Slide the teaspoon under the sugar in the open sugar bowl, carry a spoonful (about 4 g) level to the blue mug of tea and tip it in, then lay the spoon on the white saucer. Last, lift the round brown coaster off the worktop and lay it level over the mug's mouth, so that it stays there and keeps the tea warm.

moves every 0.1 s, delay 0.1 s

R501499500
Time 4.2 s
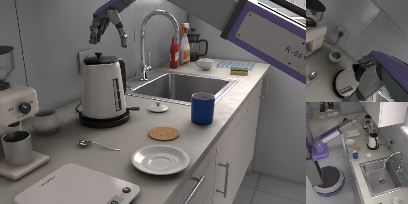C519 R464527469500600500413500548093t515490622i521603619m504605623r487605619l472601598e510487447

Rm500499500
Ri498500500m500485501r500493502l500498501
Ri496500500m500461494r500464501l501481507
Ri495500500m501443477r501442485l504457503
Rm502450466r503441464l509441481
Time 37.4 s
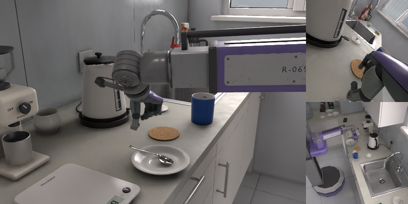C519 R490583447497600506537495593022t517520606i516576606m506536587r491531578l482532570e509533410

R510505534496483498500t499492508i500505509
R509508527498486499500i500504506
R507514519499490500500t500499502i500502502
R505515510500494500500
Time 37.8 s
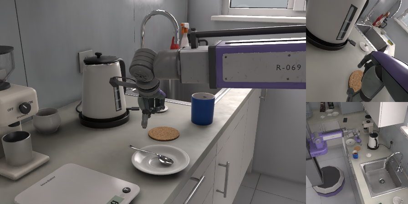C519 R493587461500600500514500599038t515508615i515586617m506536587r491531578l482532570e516535424

R503513504
R501508501500499500500
hold
hold
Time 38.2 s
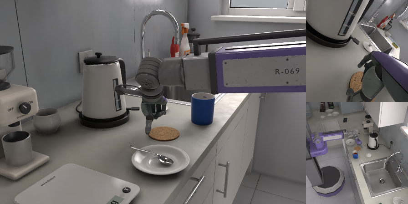C519 R494593464500600500508500600039t515508617i515588617m506536587r491531578l482532570e518539426

hold
R503505499
R505511499
R510510499500500499500
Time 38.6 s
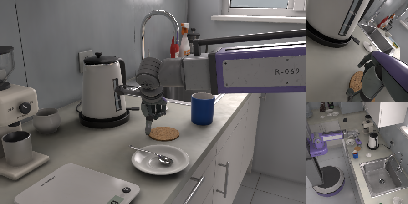C519 R495594464500600500508500600039t515508617i515588617m506536587r491531578l482532570e519541426

R515505500500501497500
R521501500499502493500
R526499499499503489500
R531499499499503487500
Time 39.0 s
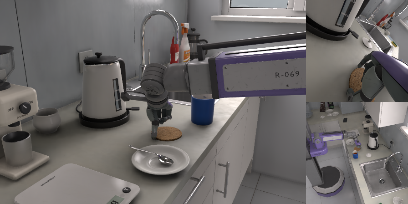C519 R500597463505600499509500600039t516508617i515588617m506536587r491531578l482532570e522542426

R534500499498503485500
R534500499498503485500
R532500500498503486500
R529500500498503487500
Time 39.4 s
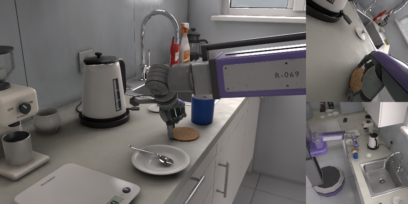C519 R516597463527596496514500599039t516508617i515588617m506536587r491531578l482532570e525543426

R526500499498503489500
R523500499499502490500
R520500500499502491500
R517500500499502493500
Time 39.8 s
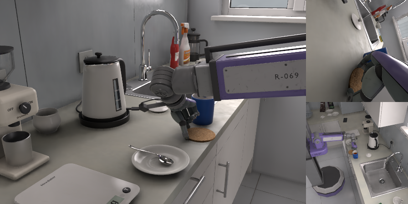C519 R527597462541591492518500598039t515508617i515588617m506536587r491531578l482532570e527545427

R514500500499502494500
R511500500499501495500
R508500500499501497500t499499500
hold
